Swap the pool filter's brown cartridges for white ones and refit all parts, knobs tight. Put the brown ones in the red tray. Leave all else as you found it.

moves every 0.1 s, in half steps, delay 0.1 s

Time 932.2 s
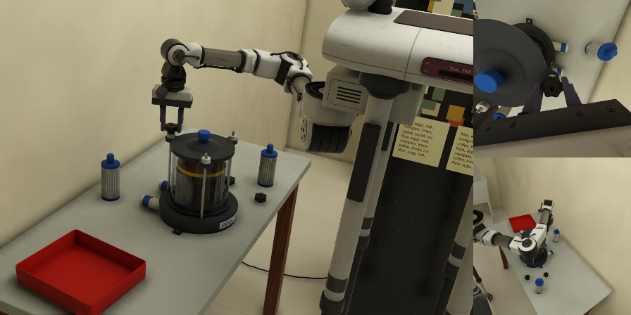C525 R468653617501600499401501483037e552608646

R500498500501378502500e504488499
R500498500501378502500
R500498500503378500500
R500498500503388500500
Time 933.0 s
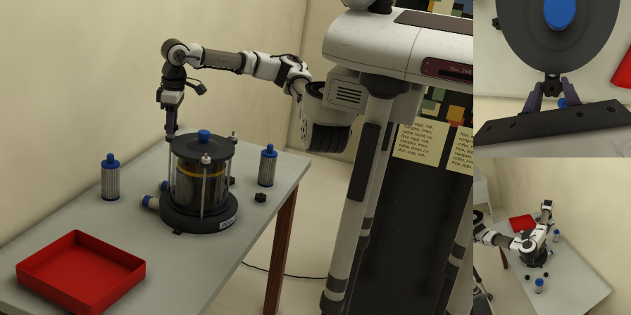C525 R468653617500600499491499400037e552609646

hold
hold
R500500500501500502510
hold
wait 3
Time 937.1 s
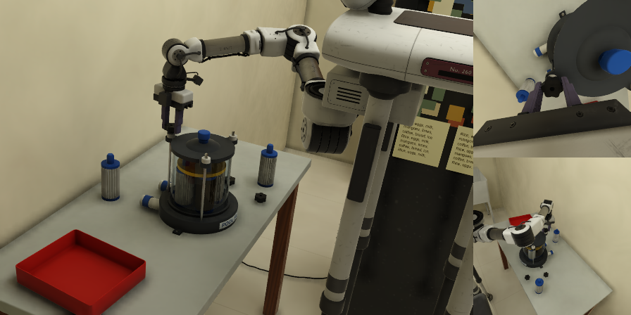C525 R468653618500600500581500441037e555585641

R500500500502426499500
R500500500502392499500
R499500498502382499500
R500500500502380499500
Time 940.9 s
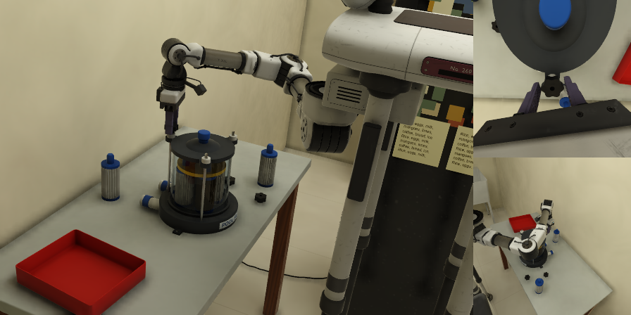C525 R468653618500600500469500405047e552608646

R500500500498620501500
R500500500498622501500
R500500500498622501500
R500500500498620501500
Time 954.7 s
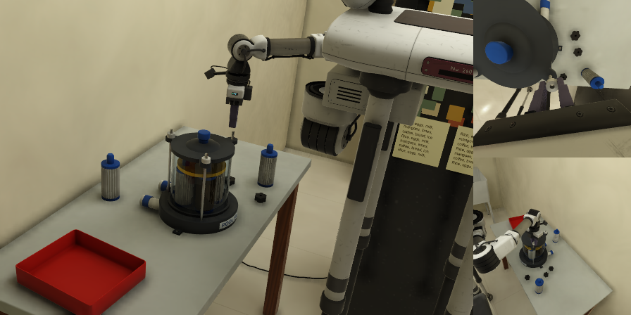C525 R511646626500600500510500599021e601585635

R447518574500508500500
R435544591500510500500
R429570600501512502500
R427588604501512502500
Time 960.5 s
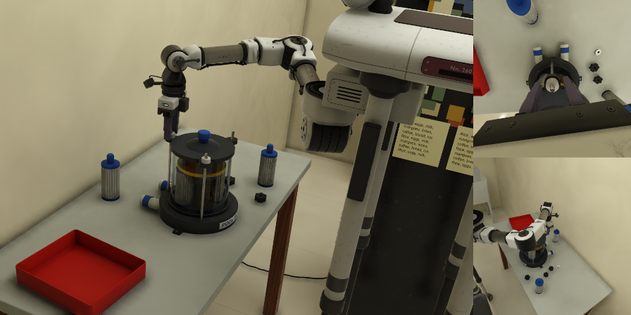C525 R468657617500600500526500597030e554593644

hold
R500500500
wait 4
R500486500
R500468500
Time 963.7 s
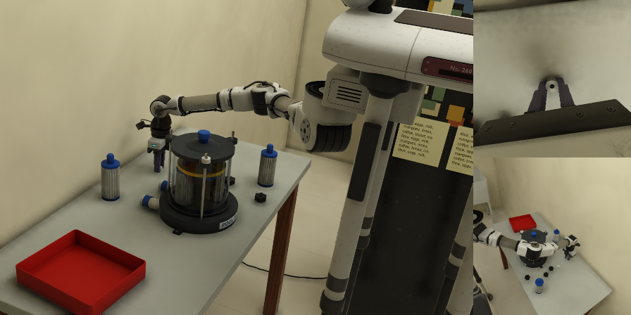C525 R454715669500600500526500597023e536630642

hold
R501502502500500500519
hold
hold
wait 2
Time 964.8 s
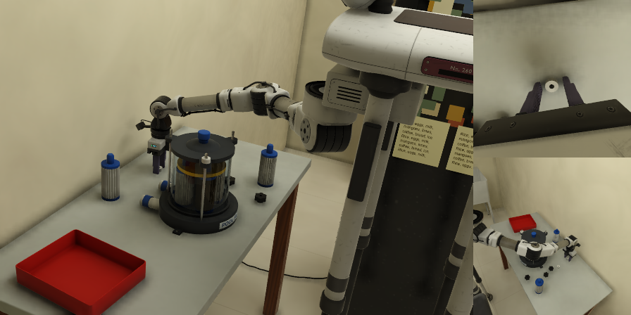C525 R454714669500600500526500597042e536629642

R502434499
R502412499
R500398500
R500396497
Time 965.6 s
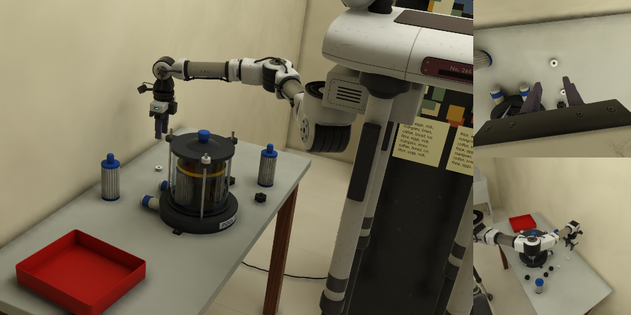C525 R457675664500600500526500597042e545608645

R548398395
R554398380
R558400375
R555406374
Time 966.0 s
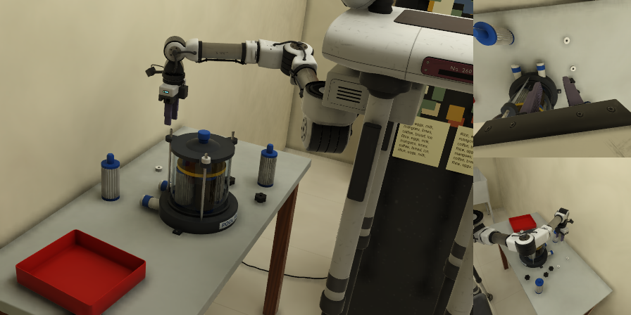C525 R467653641499600501526500597042e558594645

R555428374
R555454374
R556480376
R556496376496500498500e510502500
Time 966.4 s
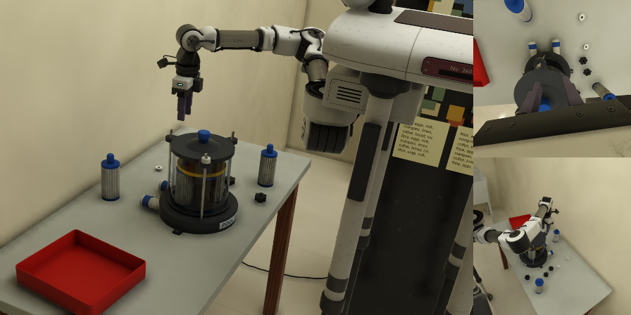C525 R479642615499600501526499597042e565585642

R555502374e499522508
R555502377e490510503
R550502388e484488494
R543504403e480482492
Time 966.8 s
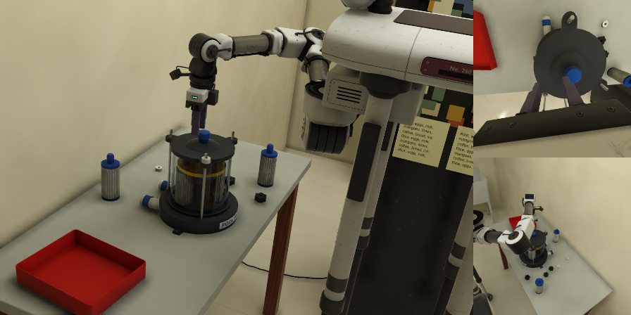C525 R491642591500600500526500597042e564585642

R528514433
R515528460
R506552484
R501568494
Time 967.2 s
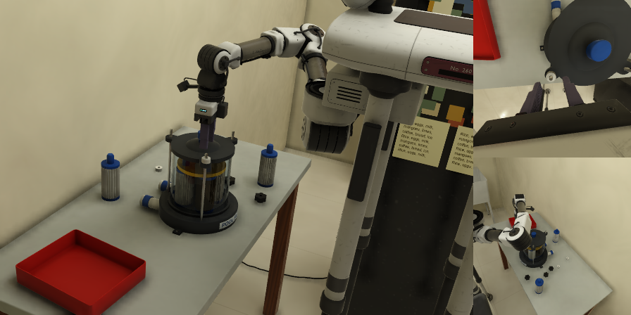C525 R495648581500600500526500597042e561585642

R500558500
R500536500500500500460
R500516500500500500460
R500506500500500500460
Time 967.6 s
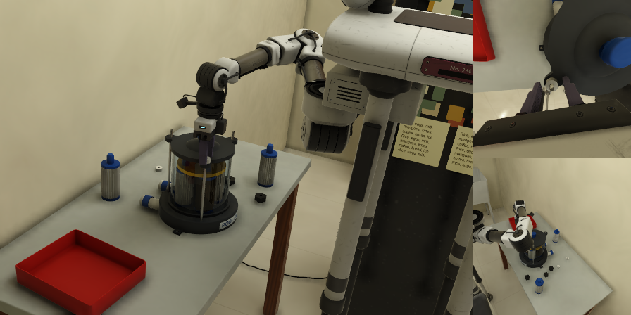C525 R495656581500600500526500597042e560588643

hold
hold
R500498500500500500471
hold
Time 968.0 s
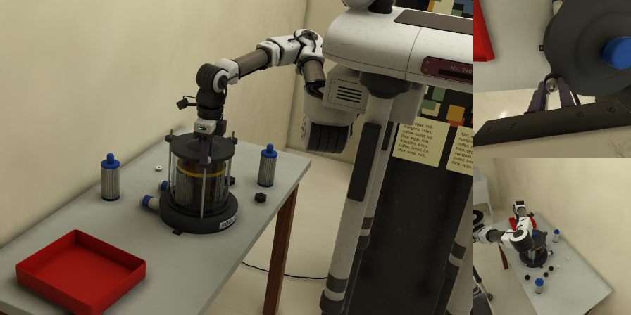C525 R495656581500600500526500597023e560588643

R500500500
hold
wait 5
R500484500
R500466500
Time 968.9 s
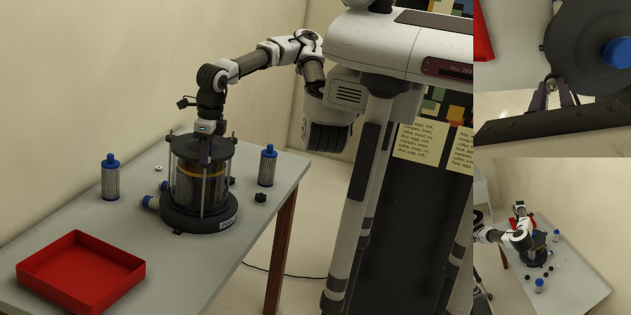C525 R495655581500600500526500597023e560588643

R500442500
R498428501e506494498
R496440518e510508503
R489466540
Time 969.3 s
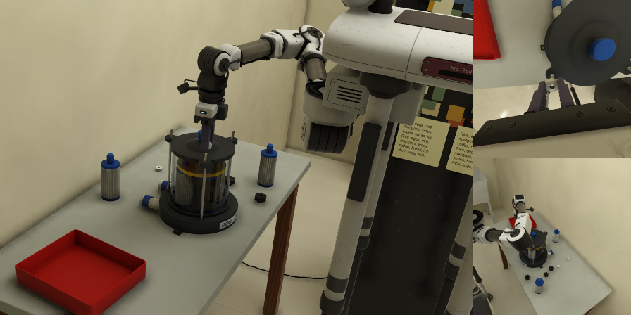C525 R494643582500600500526500597023e562586642

R480486571
R472496599
R467498619
R466500628
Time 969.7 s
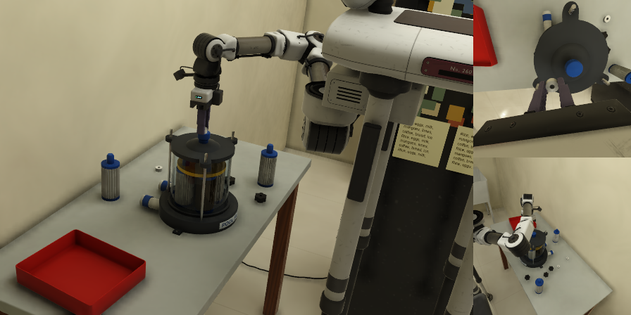C525 R489641601500600499526501597023e568590644

R465508630
R465520630
R464546632
R464574632
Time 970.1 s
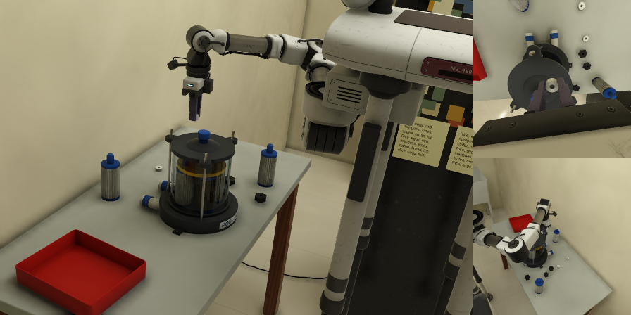C525 R482646628500600499526501596023e570597646

R464594632
R464602632504500502500
R464604632
R465604626
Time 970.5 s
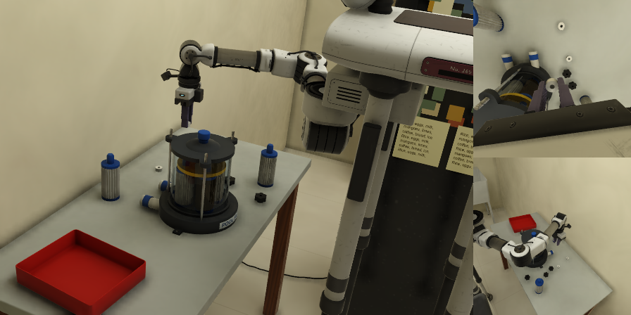C525 R475666655500600499526501596023e565608648

R469606608
R476606583
R486606552
R493606525
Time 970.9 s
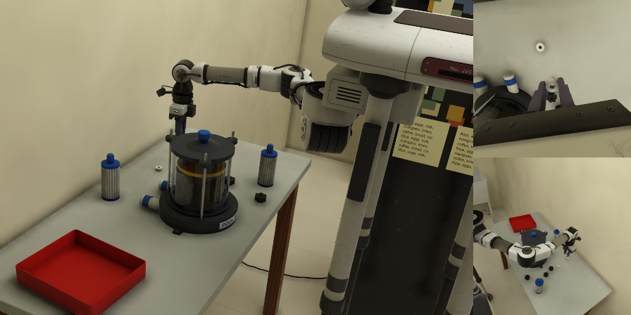C525 R470688673501600499526501596023e556620647

R496606508
R497602502
R497586500
R499564498
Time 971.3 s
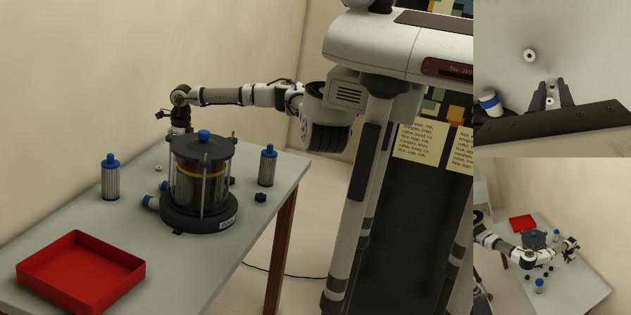C525 R470709674500600499526500596023e553630646

R500540500
R500524500
hold
hold
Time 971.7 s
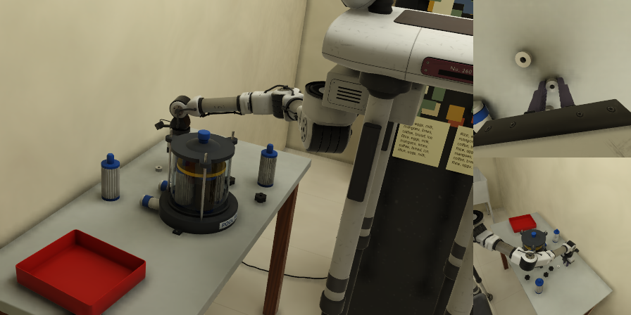C525 R470715674500600500526500597023e553633646

R500504500500500500519
hold
hold
hold
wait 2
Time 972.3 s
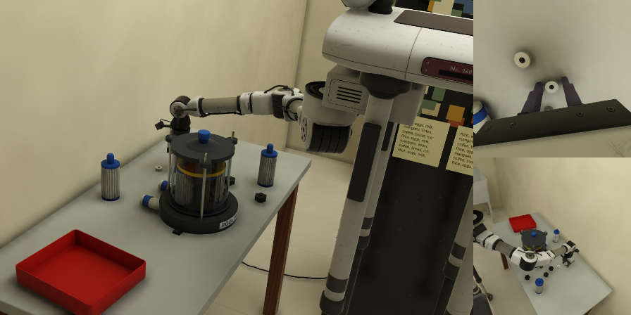C525 R470715674500600500526500596041e553633646

hold
hold
R498488497e504502499
R498470497
R500440500
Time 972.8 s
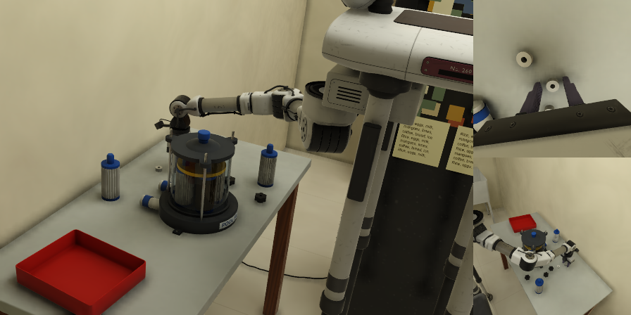C525 R470713673500600500526500597042e553633646

R503416500
R502402499
R500400497500500500516
R503400493
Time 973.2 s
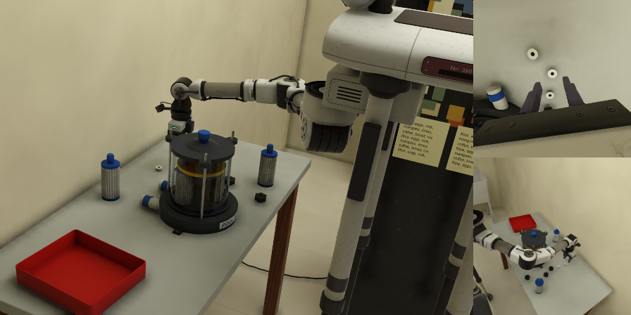C525 R470693673500600500526500597042e556623647

R506400484
R513400456
R523400429
R532400404
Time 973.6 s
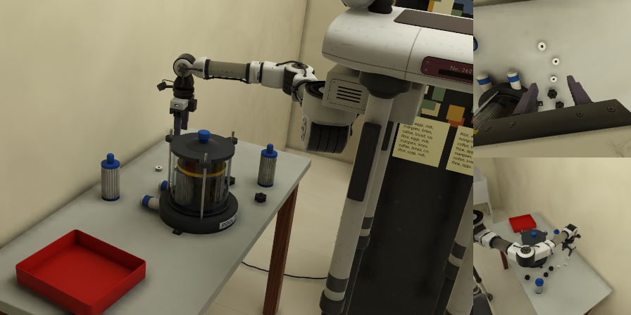C525 R472672665499600500526500597058e561611648

R538402384
R541402375
R541406375
R541418375496500498500
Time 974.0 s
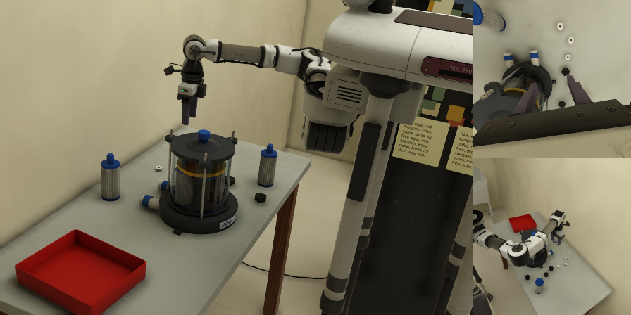C525 R481651641499600501526499597058e571599646

R541438375e519468492
R539464379
R536486386
R530498407
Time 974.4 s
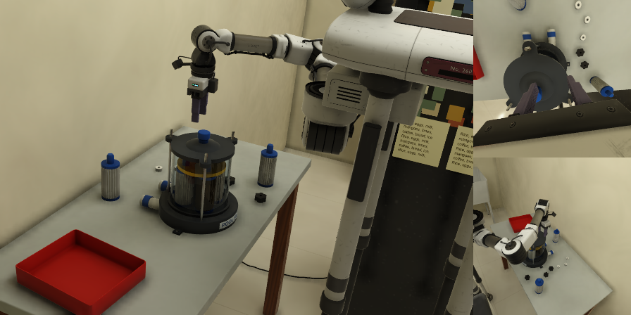C525 R489642616500600500526500597058e574593645

R522504435
R512510465
R502518486
R499538496
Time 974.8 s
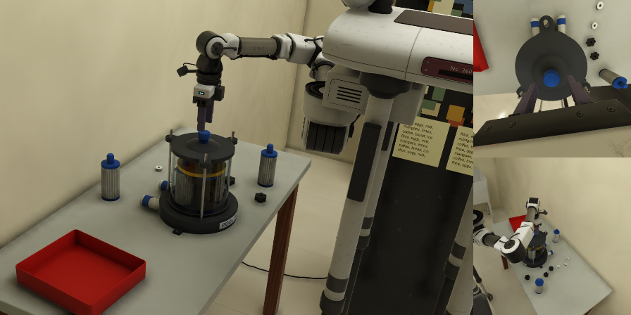C525 R492643607500600500526500597058e574592644

R499554498
R500548500
R500532500500500500460
R500514500500500500460
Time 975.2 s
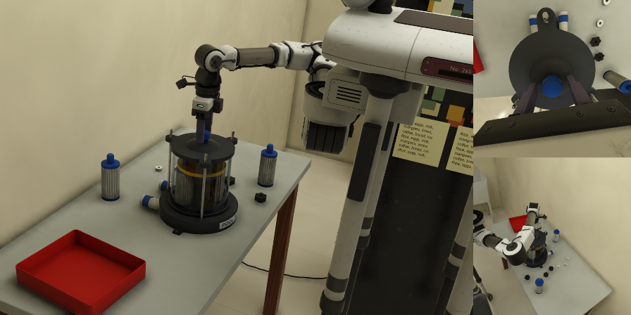C525 R492653607500600500526500597058e573597646

R500504500500500500460
hold
R500500500500500500460
R500500500500500500490
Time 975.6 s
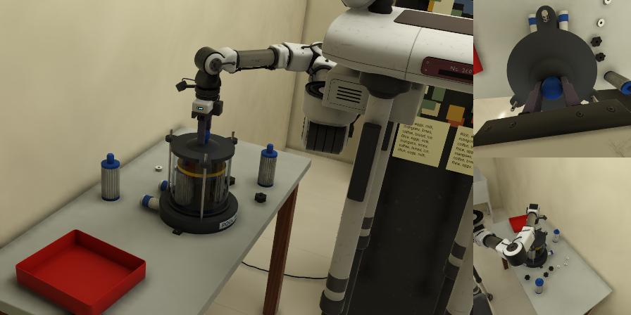C525 R492653607500600500526500597035e573597646

R500500500500500500490
R500500500500500500490
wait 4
R500486500
R500470500
R500442500
R500422500
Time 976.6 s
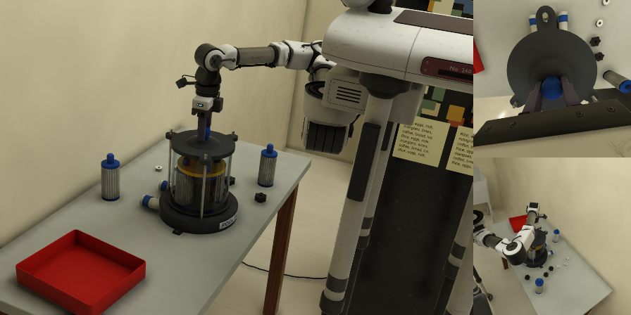C525 R492648607500600499526500597035e573594645

R500430500
R501452504
R503476522500498500500
R510490545
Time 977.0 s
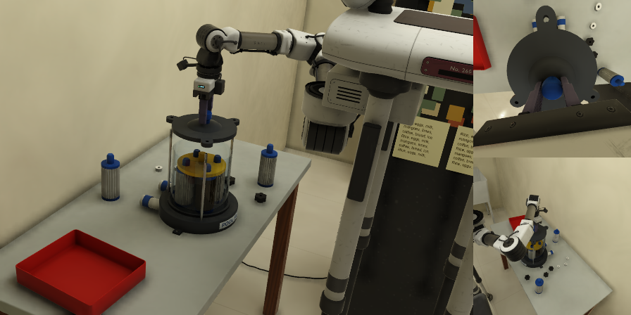C525 R492637609500600500526500597035e574590644

R517496576500496500500
R522498600501494502500
R525498617501494502500
R526498622502494499500e545498490
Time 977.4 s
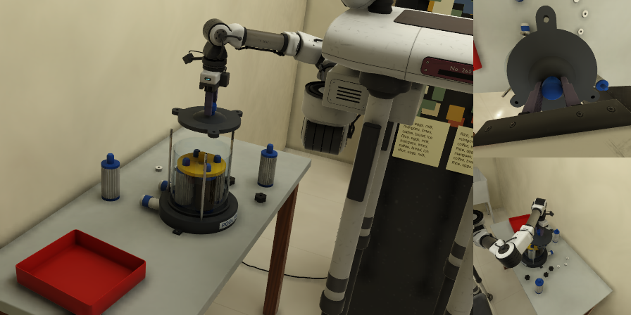C525 R496637628499600500522501598035e584594644

R527496623502494499500e536490489
R528494625502494499500e527498493
R528502625500492500500e517516500
R526514626501492502500e510520503
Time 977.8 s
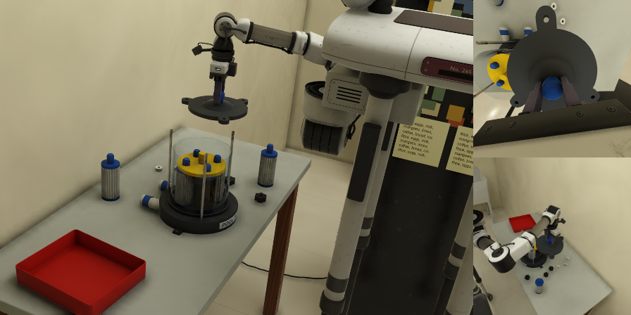C525 R502638654500600499517501599035e590595642

R526540626503494500500
R526564626502494499500
R526584622500494500500
R524592616501494502500
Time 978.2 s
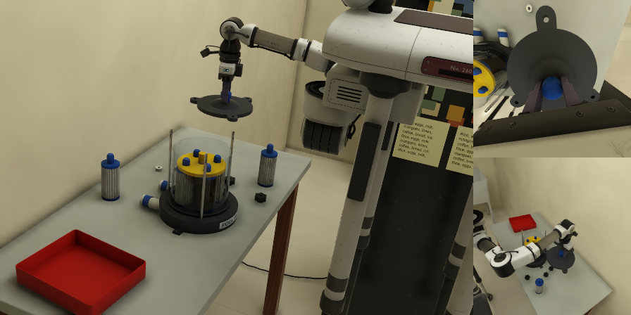C525 R507651680500600499512501599035e589603644

R520596594503494500500
R514596568
R505596538
R500596517500498500500
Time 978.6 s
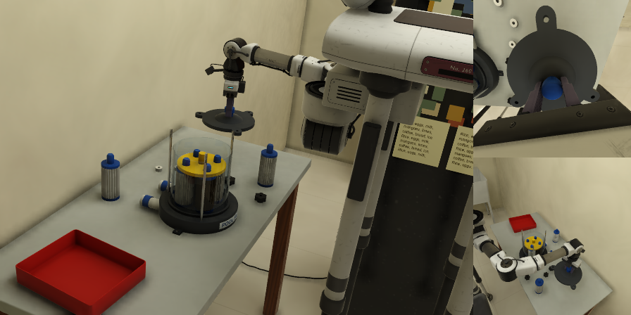C525 R511672695500600500510500600035e587613646

R497596502
R500596500
R500594500
R500590500
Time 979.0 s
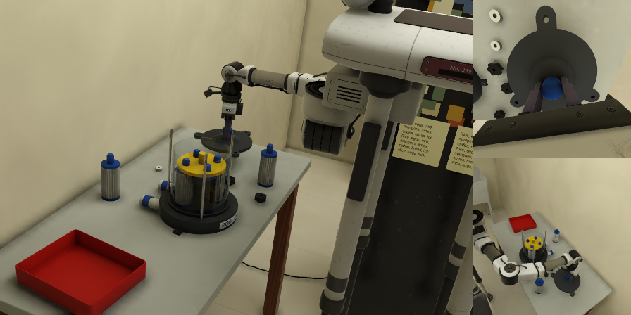C525 R511693696500600499509501600035e586624646

R499574498
R500552500
R500530500
R499516498
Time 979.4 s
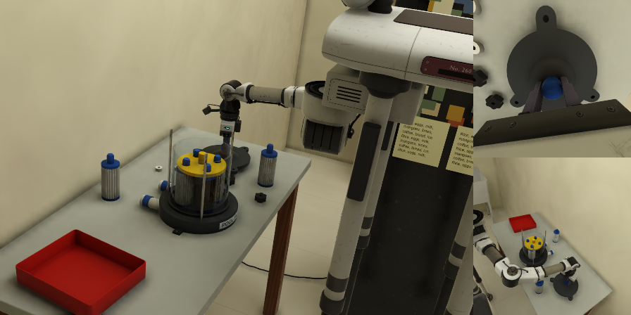C525 R511706695500600499509501600035e584630646

R499506498
R500500500
hold
hold
R500498500500500500500
hold
hold
hold
R500496500
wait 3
R500500500500500500523
hold
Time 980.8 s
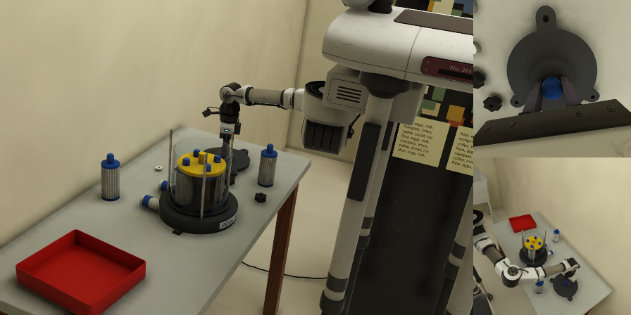C525 R510706695500600499509501600035e584630646

hold
hold
hold
hold
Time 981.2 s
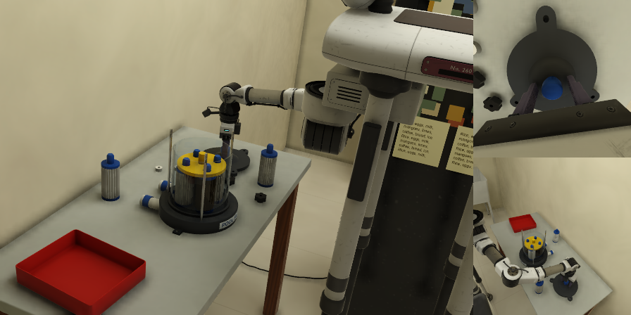C525 R510706695500600499509501600058e584630646

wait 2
R500488500
R500472500503500500500
R500444500
R499422496500500500482
R497406482
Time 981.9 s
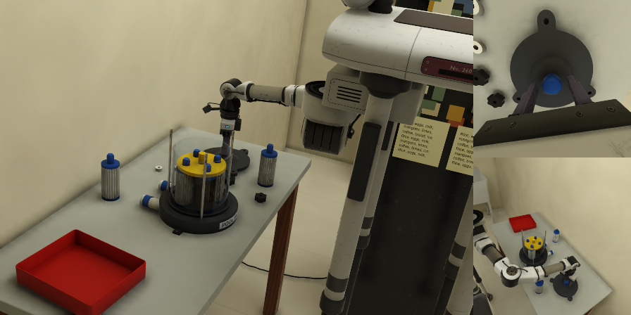C525 R510698695500600500509500600058e585625646

R494404465500502500500
R486404436500504500500
R479404409497504500500
R475404390497504500500
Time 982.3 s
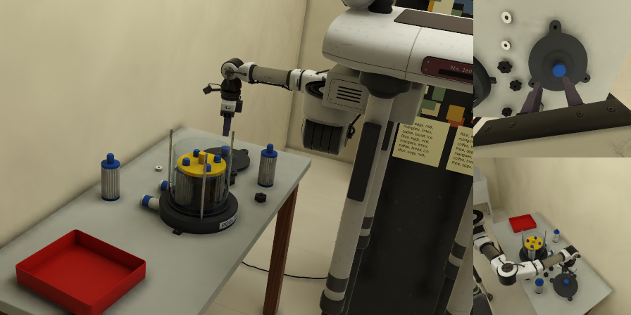C525 R508678686499600500510500599040e590614645

R474406381499506498500
R475418375499506498500e504458495
R474436374498506501500e498470497
R472464375498506501500
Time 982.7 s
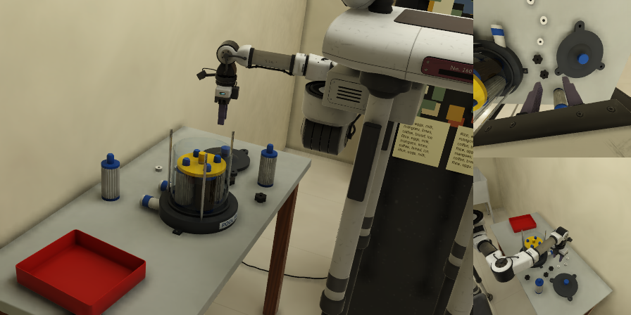C525 R503659661500600500514500599040e592605644

R472486375497506500500
R472498375497506500500
R473500377497506500500
R473500377498506501500
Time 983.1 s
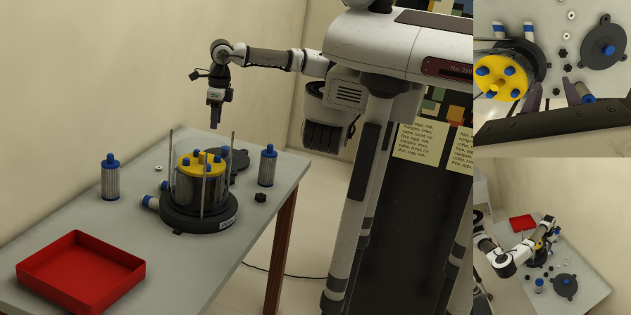C525 R498656635500600500519500598040e586601645

R473502379498506501500
R477502396
R481504418497504500500
R488516449
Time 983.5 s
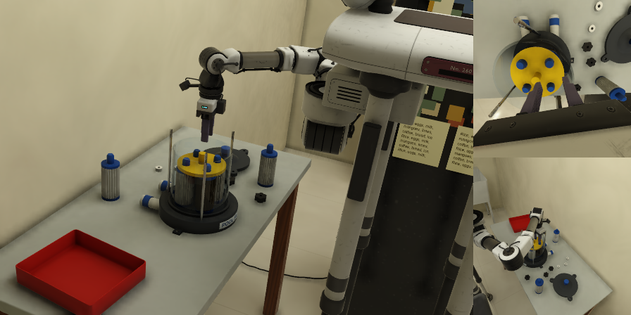C525 R493656612500600500522500598040e576598646

R494532475e482520506
R499554491
R499564498
R500552500
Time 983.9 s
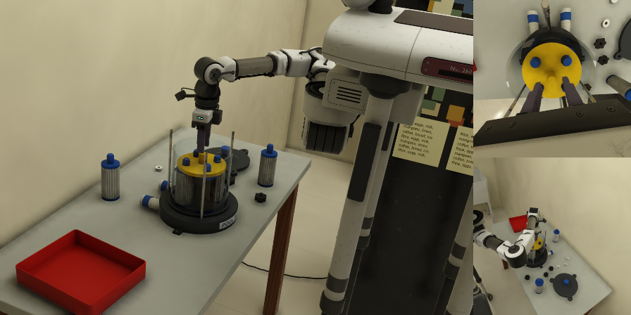C525 R492664607500600499523500597040e573603647

R500532500500500500460
R500514500
hold
hold
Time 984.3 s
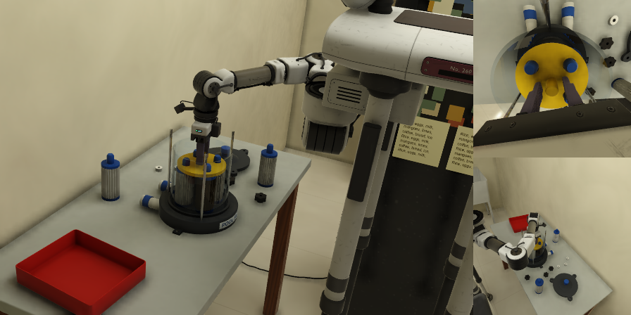C525 R492670607500600500523500597040e572605647

hold
hold
hold
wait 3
R500486500
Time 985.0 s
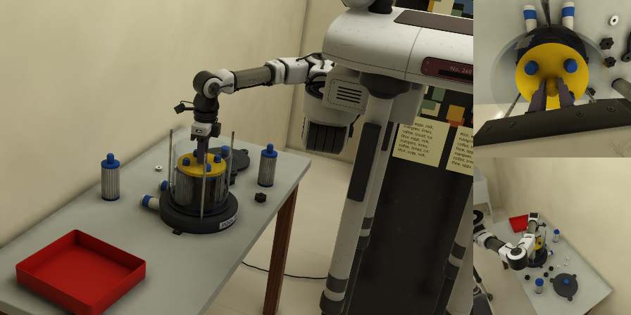C525 R492670607500600500523500597021e572605647

R500468500
R500440500
R500418500
R499406498
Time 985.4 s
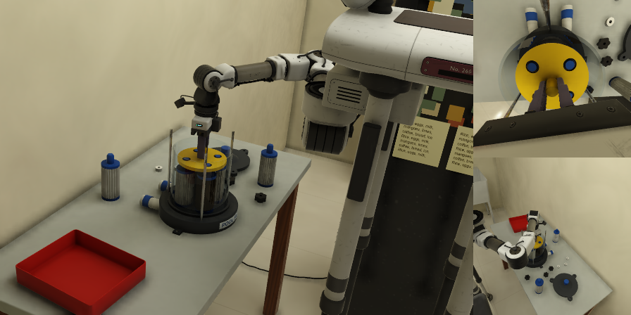C525 R492661607500600500523500597021e573599646

R497406495
R483424483
R463448470
R440474450
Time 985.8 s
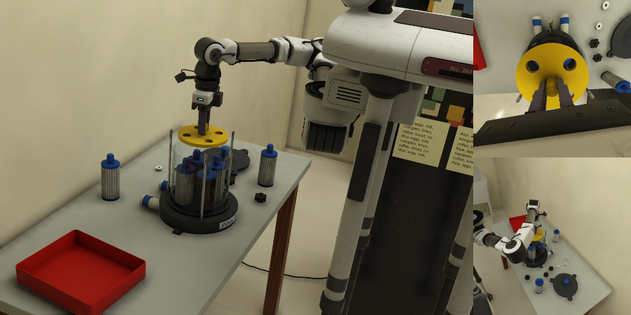C525 R489644605500600499523500597021e568591644

R421490434501500502500
R409504420e378486481
R405516418e374498475
R402540418
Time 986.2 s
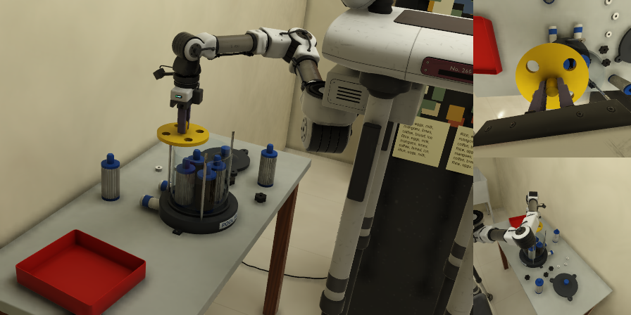C525 R473642591500600500523500597021e544588640

R402564418
R405584418498500501500
R411596424
R426600437500500503500
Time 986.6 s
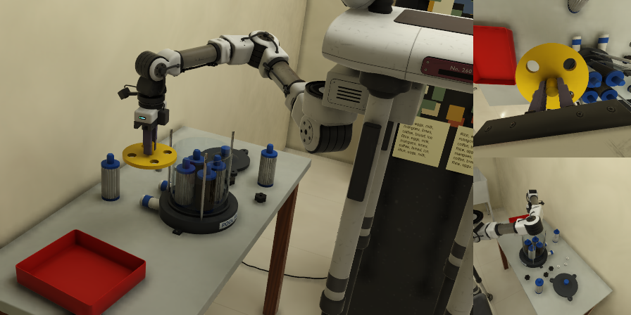C525 R453657573501600500523500597021e518594630

R444600456
R468600476
R487602492
R497602500
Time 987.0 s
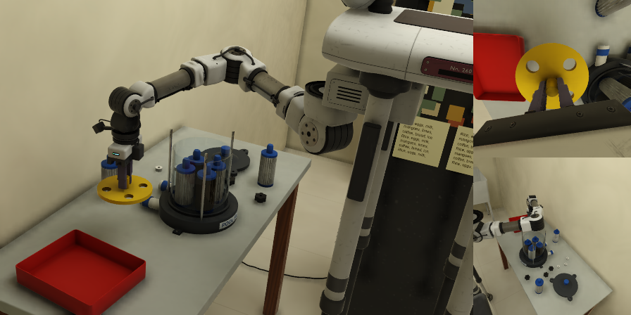C525 R443678565500600500523500597021e508604625

R498600501
R500598503
R500594503e494556499
R500576500
